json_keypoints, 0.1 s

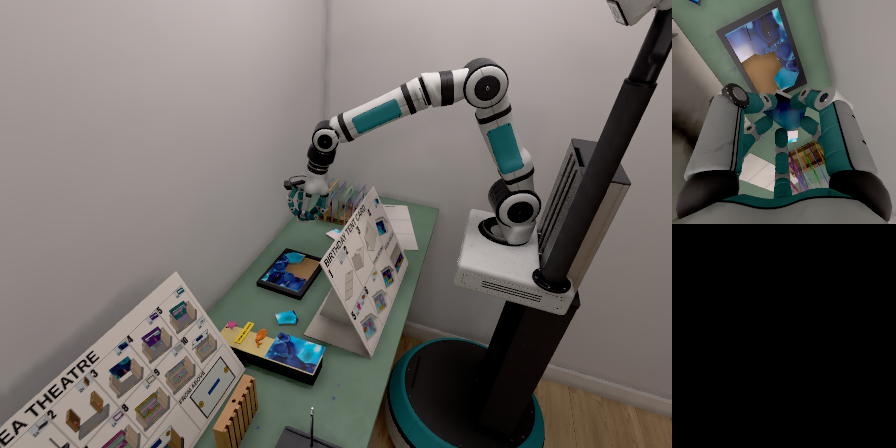R 629 175 212, 22 6 -97, 22 -98 -1, 41, tips 0 -27 145, 25 -8 146, 18 24 145, -20 21 145, -23 -6 145. Base. Camera 195 1098 841, 28 -79 -55, -93 -37 4
{"arm": {"points": [602.5, 168.7, 328.6, 621.9, 205.3, 211.9, 635.1, 145.7, 211.4], "thumb": [0.0, -26.9, 144.7], "index": [24.7, -8.0, 145.8], "middle": [17.8, 24.1, 145.5], "ring": [-19.8, 20.8, 145.1], "little": [-22.6, -6.0, 145.1]}, "base": [0.0, 0.0, 0.000]}

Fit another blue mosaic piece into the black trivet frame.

{"arm": {"points": [620.6, 203.3, 283.2, 636.7, 230.7, 165.2, 631.7, 185.0, 162.9], "thumb": [0.0, -23.9, 143.5], "index": [14.3, -4.2, 140.8], "middle": [12.4, 16.8, 141.9], "ring": [-11.9, 16.4, 141.7], "little": [-13.8, -4.1, 140.8]}, "base": [0.0, 0.1, 0.000]}
